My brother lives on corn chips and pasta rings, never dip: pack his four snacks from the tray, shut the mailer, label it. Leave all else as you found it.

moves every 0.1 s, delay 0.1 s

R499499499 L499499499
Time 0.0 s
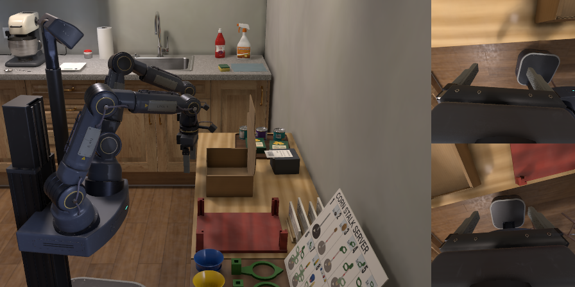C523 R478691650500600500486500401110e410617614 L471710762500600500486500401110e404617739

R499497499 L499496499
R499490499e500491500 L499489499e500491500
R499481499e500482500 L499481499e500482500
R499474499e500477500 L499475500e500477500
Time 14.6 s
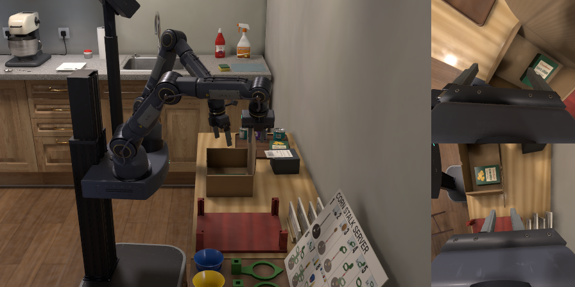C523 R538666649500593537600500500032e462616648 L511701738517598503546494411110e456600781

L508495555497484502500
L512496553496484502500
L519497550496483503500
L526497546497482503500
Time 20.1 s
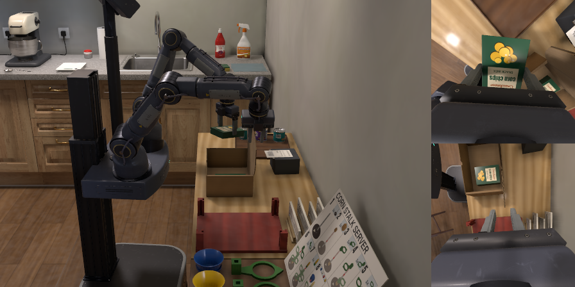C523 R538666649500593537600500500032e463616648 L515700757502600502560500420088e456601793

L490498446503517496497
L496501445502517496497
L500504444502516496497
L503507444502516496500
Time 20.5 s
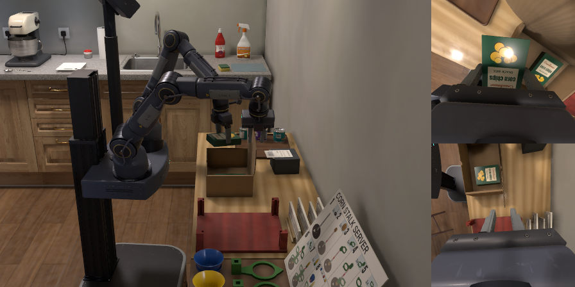C523 R538666649500593537600500500032e463616648 L512700734509599504538500408088e458601782

L506511445501516497497
L508516447500516497497
L509520450499515497500
L509524455499513497500
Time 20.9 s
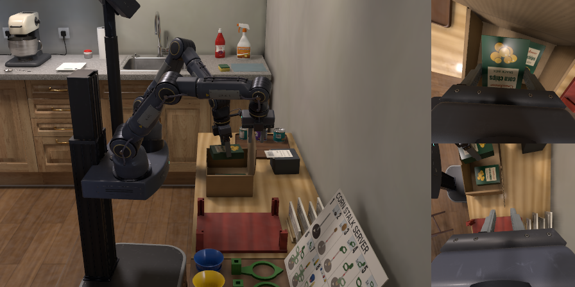C523 R538666649500593537600500500032e462616648 L514706711514599504516501401088e466607766

L508527463499511498500
L506527474499508499500
L504524485499505499500
L502519494e510512492
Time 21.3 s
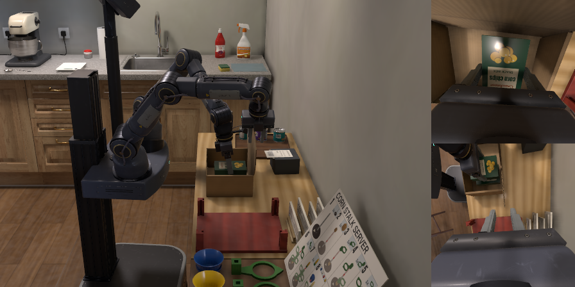C523 R538666649500593537600500500032e462616648 L518717696517599501501501400088e473616753

L500515498500501499497
L500508500500500500497
L499502501499500500497
hold
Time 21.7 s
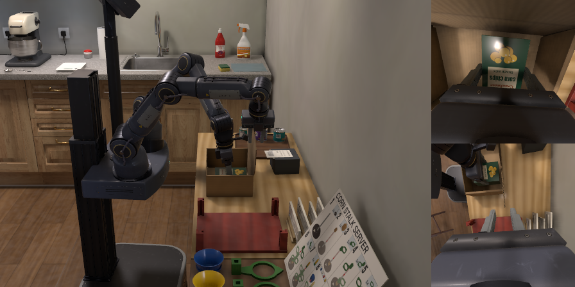C523 R538666649500593537600500500032e462616648 L518723695517599500500500400088e475619750

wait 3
L499499501500500500497
L499499501500500500497
L499499501500500500497
L499499502500500500497
L499500502500500500497
L500499501500500500497
hold
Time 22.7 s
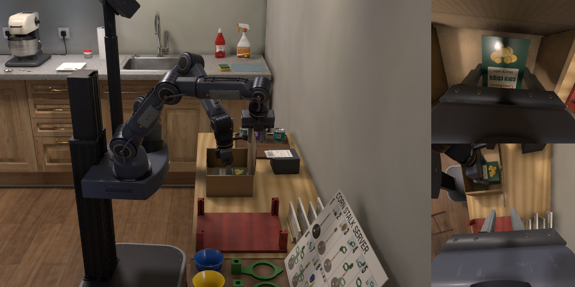C523 R538666649500593537600500500032e462616648 L518723695517599500500500400088e476619750

L499500501500500500522
hold
hold
hold
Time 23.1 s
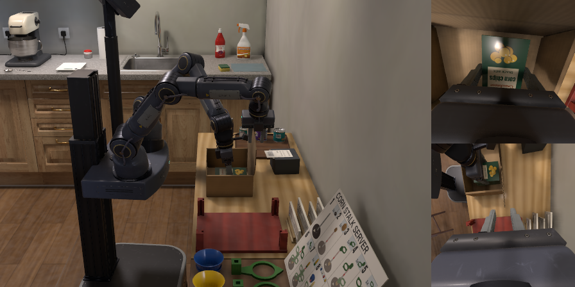C523 R538666649500593537600500500032e462616648 L518723695517598500500500400088e475619750

hold
hold
L500497502
L500486506500500499500
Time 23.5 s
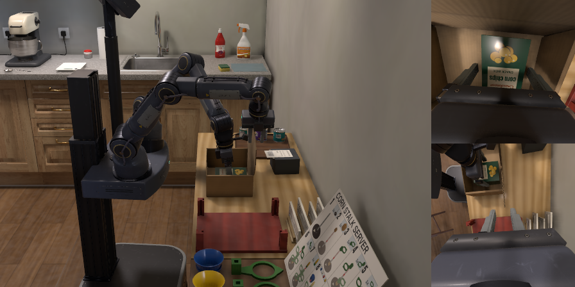C523 R538666649500593537600500500032e462616648 L518723695517599500500500400110e476619750

L500474513500500499497
L502469528500500498500
L504472541499501497500
L505476549499501497500
